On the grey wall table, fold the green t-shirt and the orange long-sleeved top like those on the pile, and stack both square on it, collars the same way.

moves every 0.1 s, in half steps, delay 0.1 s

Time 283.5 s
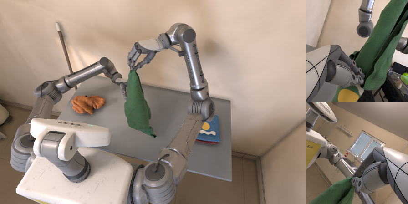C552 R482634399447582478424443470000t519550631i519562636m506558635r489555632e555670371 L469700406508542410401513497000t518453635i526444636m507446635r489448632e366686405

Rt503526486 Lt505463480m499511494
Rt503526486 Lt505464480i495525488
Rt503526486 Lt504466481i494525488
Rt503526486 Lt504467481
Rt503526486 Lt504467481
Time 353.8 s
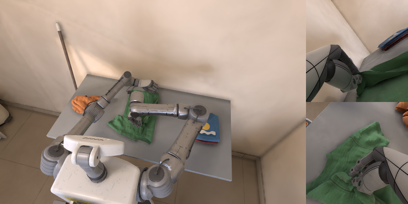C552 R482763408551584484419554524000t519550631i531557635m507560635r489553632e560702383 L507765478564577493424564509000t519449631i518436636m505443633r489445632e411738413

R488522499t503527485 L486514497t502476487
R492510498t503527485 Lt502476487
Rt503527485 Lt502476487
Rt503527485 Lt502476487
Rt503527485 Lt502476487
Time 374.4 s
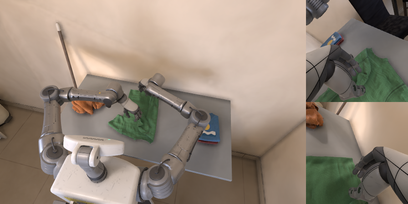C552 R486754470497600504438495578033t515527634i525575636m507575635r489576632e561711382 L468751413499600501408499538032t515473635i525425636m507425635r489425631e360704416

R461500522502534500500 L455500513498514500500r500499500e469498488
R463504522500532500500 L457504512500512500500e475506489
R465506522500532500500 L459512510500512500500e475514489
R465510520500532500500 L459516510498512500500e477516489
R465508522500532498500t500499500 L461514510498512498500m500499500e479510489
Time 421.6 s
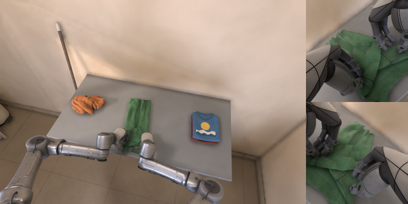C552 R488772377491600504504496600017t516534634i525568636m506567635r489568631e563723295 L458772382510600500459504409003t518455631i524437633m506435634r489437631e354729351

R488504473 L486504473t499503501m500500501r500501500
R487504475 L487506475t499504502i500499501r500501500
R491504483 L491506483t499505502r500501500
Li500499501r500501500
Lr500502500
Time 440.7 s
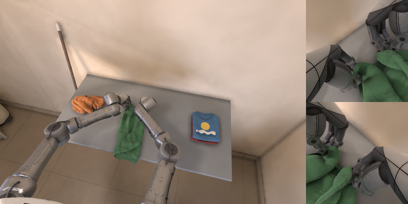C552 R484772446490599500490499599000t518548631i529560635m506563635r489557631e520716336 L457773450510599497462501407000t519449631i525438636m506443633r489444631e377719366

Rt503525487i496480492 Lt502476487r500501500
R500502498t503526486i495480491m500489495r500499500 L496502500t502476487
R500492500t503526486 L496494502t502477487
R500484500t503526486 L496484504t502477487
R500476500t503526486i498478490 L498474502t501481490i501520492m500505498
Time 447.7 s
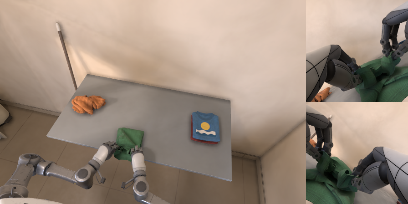C552 R476761360486569572497428569000t518548633i526561636m506561636r489553631e558756261 L447761366540569560470572438000t519449632i527441636m507445635r489448631e334754337

R498518474516502499500t501512495i497486495m500493497 L495518476516502493500t500490496
R495518476518500499500t501511496i497487496 L495518478516500493500t500490496
R497518478518500501500t501511496 L495518480514500493500t500490496
R497518478516500501500t501513494i497486494m500492496 L493518480514500493500t500490496
R497516480514500501500t501512495i498487495r500499500 L493516480514500493500t500490496
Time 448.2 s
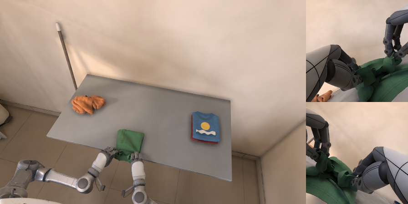C552 R475766353487555582498417556000t518548633i525561637m507560636r489553631e555761249 L446766360545556569475583449000t519449632i527441636m507445635r489448631e331759330

R497510486510498501500t501512495 L495510486510502495500t500490496
R498504494t501512495 Lt500490496
Rt501512495 L500500500500500500500t500490496
Rt501512495 Lt500490496
Rt501512495 Lt500490496
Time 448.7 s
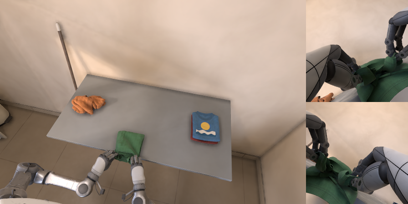C552 R475768351486550585498414551000t518548633i526561636m507560636r489552632e554761247 L446768358547551572477586455000t519449632i527441636m507445635r489448631e331760329

Rt501512495 Lt500490496
Rt501512495 L498498496t500490496
R498500494502500500500t501512495 L496500492502500498500t500490496
R497502488504500500500t501512495 L497502488t500490496
R495506482504500500500t501512495 L495506484504500498500t500490496
R495506482504500500500t501512496m499493497 L495506484504500498500t500490496
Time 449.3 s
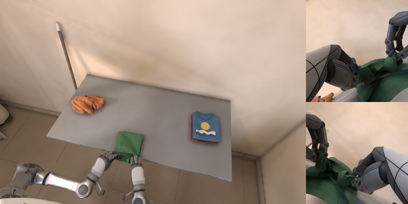C552 R475768351486549586498413550000t518547633i526561636m507560636r489552631e554761246 L445768357547550573478587455000t519449632i527441636m507445635r489448631e331761328

R497504488504500500500t501513496 L497504488504500498500t500490496
Rt501513495 Lt500490496
Rt501512495 Lt500490496
Rt501512495 Lt500490496
R498498498t501512495 Lt500490496
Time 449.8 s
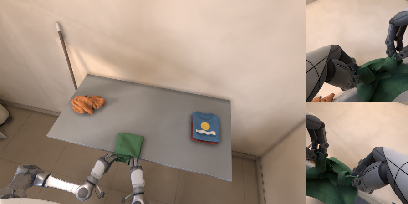C552 R474769348486547587499412547000t518548633i526561636m506560637r489552631e554762245 L445769355548547574479588457000t519449632i527441636m507445635r489448631e331762326

Rt501512495 Lt500490496
Rt501512495 Lt500490496
Rt501512495 L498498498t500493497i497510496m500502498r500499501
Rt501513495 Lt499502500i497503498m500497500r500493501
Rt501513495 Lt498512502i498496499m500492500r500492500e502496506
Rt501513495 Lt497515502i498495499m500491500r500487501
Rt501513495 Lt498514502i499495499m500492500r500491500
Rt501513495 Lt499507501i500496500m500496501
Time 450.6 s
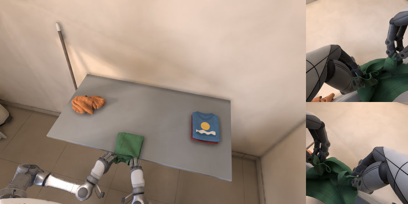C552 R474769348486547587499412547000t518547633i526561636m506560636r489552631e554762245 L445769355548547574479588457008t517461634i525437635m507437635r489437632e331761327

Rt501513495 Lt500502500i500499500m500499500
Rt501513495 Li501499500r500499500
Rt501513495 L498498494t500503500i500496500m500497500r500496500
Rt501513495 L497498490502500498500t500502500i500497500m500498500r500497500
Rt501513495 L495498484504500498500t499504500i500496500m500496500r500496500
Rt501513495 L495498480504500498500
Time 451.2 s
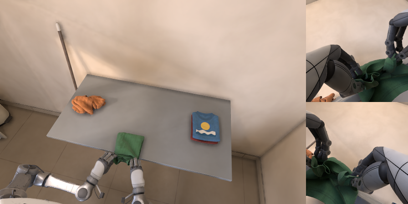C552 R474769348486547587499412547000t518547633i526561636m506560636r489552631e554762245 L444769354548547574479588458019t516467634i525432635m507432635r489431632e331762326

Rt501513495 L494498472504500498500t499504500i500497500m500496500r500496500
Rt501513495 L490500465504500496500
Rt501513495 L488504461506498498500t499504500i500497500m500496500r500496500e499512482
Rt501513495 L488510461506494498500t500502500r500498500e505518478
Rt501513495 L490518469506492500500t499503500i500496500m500497500r500497500
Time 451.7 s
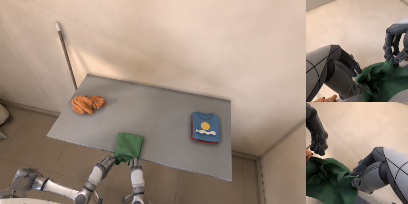C552 R474769348486547587499412547000t518547633i526561636m506560636r489552631e554762245 L442769346548542577481590462028t515472634i525428635m507427635r489426632e330765321

Rt501513495 L493524480506492500500
Rt501513495 L495528490504490500500t499504500i500496500m500497500r500497500
Rt501513495 L494528494504490498500t500502500
Rt501513495 L494526498506492498500t499503500i500497500m500497500r500497500
Rt501513495 L496524498508494498500t500501500
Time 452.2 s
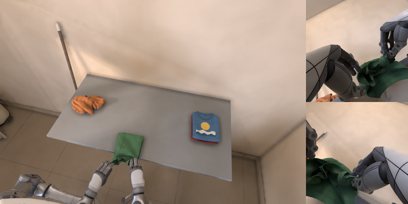C552 R474769348486547587499412548000t518547633i526561636m506560636r489552631e554762245 L441775342542539582484592464036t514475634i525423635m507423635r489423632e332770316

Rt501513495 L498520500506494500500t499504500i500497500m500496500r500496500
Rt501513495 L500518502504494502500t499506500i500494500m500494500r500494500
Rt501513495 L500510502502494502500t498509500i500491501m500491501r500491500
Rt501513495 L498504500t498511499i500490500m500490500r500490500
Rt501513495 Lt498511500i500489500m500489500r500489500
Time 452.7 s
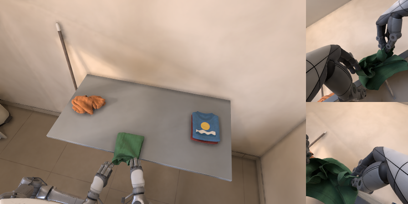C552 R474769348486547587499412548000t518547633i526561636m506560636r489552631e554762245 L440780343537535586486594468049t513482634i525416635m507416635r489416632e335772313

Rt501513495 Lt498511500i500489500m500489500r500489500
Rt501513495 Lt498511500i500489500m500489500r500489500
Rt501513495 Lt499509500i500492500m500491500r500491500
Rt501513495 Li500495500
Rt501513495
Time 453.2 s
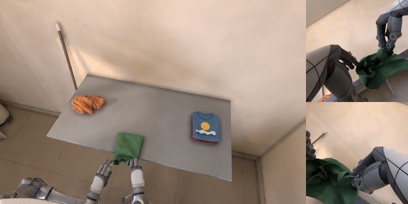C552 R474769348486547587499412547000t518547633i526561636m506560636r489552631e554762245 L440780343537535586486594468083t511498634i525399636m507399635r489399632e335772313

Rt501513495
Rt501513495
Rt501513495
Rt501513495
Rt501513495
Rt501513495
Rt501513495
Rt501513495
Rt501513495
Rt501513495
Rt501513495
Rt501513495
Rt501513495
Rt501513495
Rt501513495
Rt501513495
Rt501513495
Rt501513495
Rt501513495
Rt501513495
Rt501513495
Rt501513495
Rt501513495
Rt501513495
Rt501513495
Rt501513495
Rt501513495
Rt501513495
Rt501513495
Rt501513495
Rt501513495
Rt501513495
Rt501513495
Rt501513495
Rt501513495
Rt501513495
Rt501513495
Rt501513495
Rt501513495 L500498500502500500500t500503500i500498500m500497500r500497499
Rt501513495 L500496500504500498500
Rt501513495 L500492502508500496500i500497500m500497500
Rt501513495 L500492502508500496500t500503500i500497500m500497500r500497500e507496512
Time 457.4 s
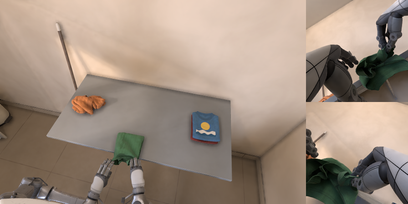C552 R474769348486547587499412547000t518547633i526561636m506560636r489552631e554762245 L440780343537533587487594470093t510504634i525395636m507395635r489394631e335772313

Rt501513495 L500494502508500496500i500497500m500497500r500497500
Rt501513495 L500494502508500496500t500503500i500497500m500497500r500497500
Rt501513495 L500494504510500495500t500502500m500497500r500497500
Rt501513495 L500494504510500495500t500502500i500498500
Rt501513495 L500496506508500496500
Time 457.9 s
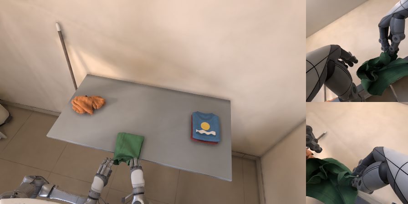C552 R474769348486547587499412547000t518547633i526561636m506560636r489552631e554762245 L440778344538524589490597478101t509508634i525390635m507390635r489389631e337772315

Rt501513495 L503498514506500498500
Rt501513495 L505500522504500498500t500501500
Rt501513495 L507500524504500498500
Rt501513495 L507500524504500498500
Rt501513495 L507498522
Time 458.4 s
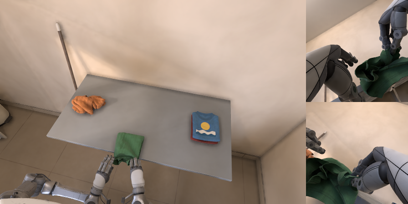C552 R474769348486547587499412548000t518547633i526561636m506560636r489552631e554762245 L442778349538519590492598483103t509509633i525389635m507390635r489389631e338771318

Rt501513495 L507498520
Rt501513495 L505500520
Rt501513495 L505500520
Rt501513495 L507500520
Rt501513495 L507500520e509494517
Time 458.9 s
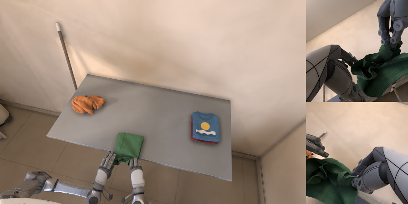C552 R474769348486547587499412547000t518547633i526561636m506560636r489552631e554762245 L444778356538518591493598483103t509509633i525389635m507390635r489389631e341770321

Rt501513495 L505498520
Rt501513495 L505498520
Rt501513495 L505498520
Rt501513495 L507498520
Rt501513495 L507498522
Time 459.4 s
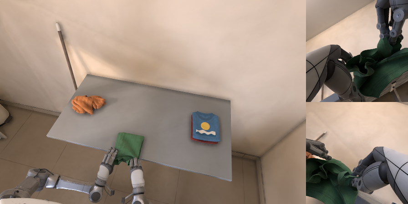C552 R474769348486547587499412547000t518547633i526561636m506560636r489552631e554762245 L445778361539518590493598483103t509509633i525389635m507390635r489389631e342769323

Rt501513495 L505500518
Rt501513495
Rt501513495 L498498500
Rt501513495
Rt501513495
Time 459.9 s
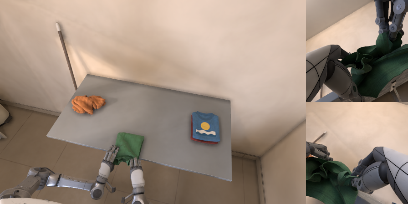C552 R474769348486547587499412547000t518547633i526561636m506560636r489552631e554762245 L446778364538518590493598483103t509509633i525389635m507390635r489389631e343768325

Rt501513495
Rt501513495
Rt501513495
Rt501513495
Rt501513495
Rt501513495
Rt501513495 L500498500t500499500i500501500m499502500r500502500
Rt501513495 L504496498i499500500m499500500r500504500
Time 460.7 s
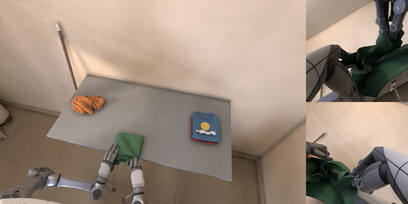C552 R474769348486547587499412547000t518547633i526561636m506560636r489552631e554762245 L446778364538518590493598483103t509509633i525390636m507390635r489389631e343768325

Rt501513495 L506496496498500500500t500490502i499504501m500503500r500505500
Rt501513495 L506496496498500502500t500500501i500502500m500502500r500502500
Rt501513495 L504494496t500499500i500504500m500505500r500504500
Rt501513495 L502492496498500500500i500502499m500505500
Rt501513495 L502492494t500497500i500503500m500505500r500506500
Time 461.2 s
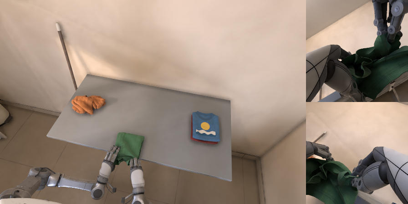C552 R474769348486547587499412547000t518547633i526561636m506560636r489552631e554762245 L448777364538520590492598482096t509506634i525394636m506394635r489395631e344769325

Rt501513495 L502492494t501494500i500504500m500505500
Rt501513495 L500492494t501494499i500505500m500505500r500505500
Rt501513495 L500494494498500500500t501494499m500505500
Rt501513495 L498494494t500498500i500504500m500505500r500505500
Rt501513495 L498492492t501496500i500504500m500504500
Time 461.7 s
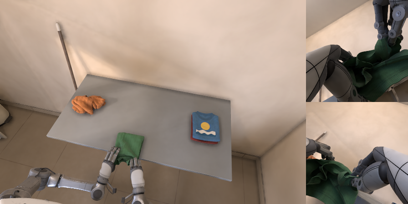C552 R474769348486547587499412547000t518547633i526561636m506560636r489552631e554762245 L449776363538521590492598480081t511498634i524400636m506402635r489401631e344769324

Rt501513495 L496492492500500502500t501495500i500504500m500505500r500505500
Rt501513495 L496494492t501496500i500504500m500504500r500504500
Rt501513495 L496494494t501496500i500504500m500505500r500505500
Rt501513495 L496494494498500500500t501495500i500504500m500504500r500504500
Rt501513495 L496494496i500504500m500505500r500505500
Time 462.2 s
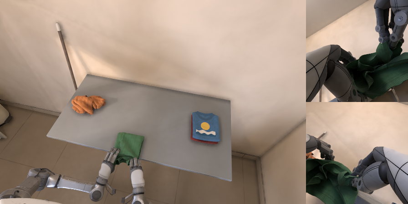C552 R474769348486547587499412547000t518547633i526561636m506560636r489552631e554762245 L448774361538522590491598480069t512492634i524406636m506409635r489408631e343769324

Rt501513495 L496494498t501495500i500504500m500504500
Rt501513495 L498494498t501495500i501504500m500505500r500505500
Rt501513495 L498494498498500500500i501504500m500504500r500504500
Rt501513495 L498494498t501496500i500505500m500505500r500505500
Rt501513495 L496494496t501496500i500505500m500504500r500504500e498494508
